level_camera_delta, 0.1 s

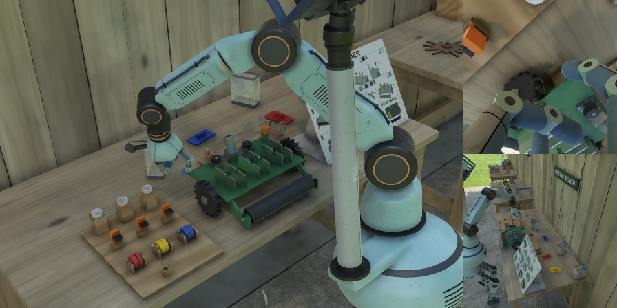R -196 929 1340, 9 96 25, 46 -27 85, 46, tips 0 29 102, 28 16 147, -28 16 147. Base. Camera 1054, -2 55 84, 100 4 0

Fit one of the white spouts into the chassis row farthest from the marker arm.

R444509502503528502499t500500501i501500500m499500500 B500500500
